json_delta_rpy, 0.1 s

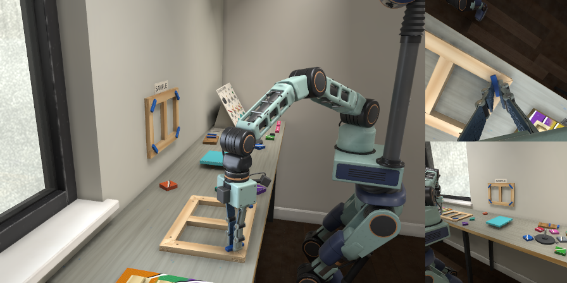R 327 599 842, 0 0 -100, -80 60 1, 13. Base. Camera 104 1391 1362, 33 -90 -28, -94 -35 1

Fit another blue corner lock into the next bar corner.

{"arm": {"grip": 0.05}}
